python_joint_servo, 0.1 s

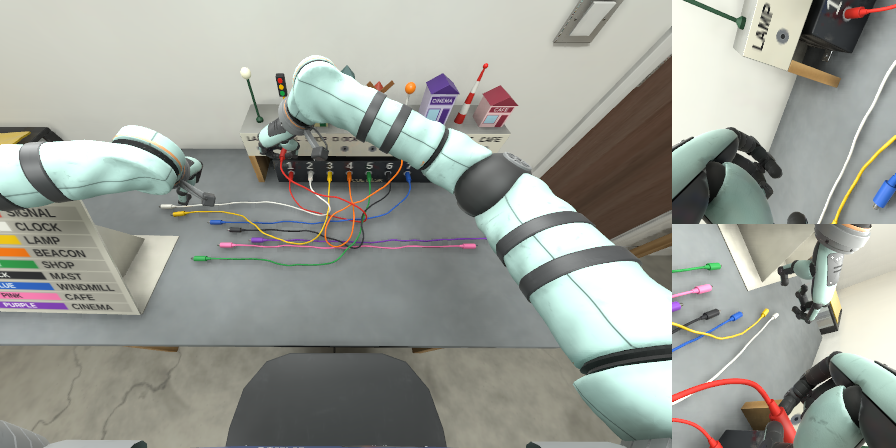R joints 88 19 -53 74 91 -74 -9, 575 124 162, 36 0 -93, 0 100 0, 4, tips 16 26 91, 16 46 91, 6 38 52. L joints 83 83 -76 127 77 -98 92, 502 320 129, 0 42 -91, -100 0 0, 22, tips 14 -15 90, 13 -64 92, 6 -37 62. Torso joints 195. Base. Head 0 46. Camera 169 2 501, 55 0 -83, 0 -100 0
right.servo_j([1.540, 0.330, -0.917, 1.288, 1.589, -1.300, -0.154])
right.gripper.move(0.004)
right.move_thumb(0.016, 0.026, 0.091)
right.move_index(0.016, 0.046, 0.091)
right.move_middle(0.006, 0.038, 0.052)
left.servo_j([1.452, 1.457, -1.329, 2.213, 1.345, -1.707, 1.599])
left.gripper.move(0.022)
left.move_thumb(0.014, -0.015, 0.090)
left.move_index(0.013, -0.064, 0.092)
left.move_middle(0.006, -0.037, 0.062)
torso.move(0.195)
base.move(0.000, 0.000, 0.000)
head.move(0.003, 0.798)

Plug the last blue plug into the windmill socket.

right.servo_j([1.516, 0.271, -0.908, 1.129, 1.574, -1.235, -0.306])
right.gripper.move(0.001)
right.move_thumb(0.017, 0.037, 0.086)
right.move_index(0.018, 0.037, 0.086)
left.servo_j([1.405, 1.434, -1.344, 2.205, 1.277, -1.685, 1.620])
left.gripper.move(0.023)
head.move(0.005, 0.796)
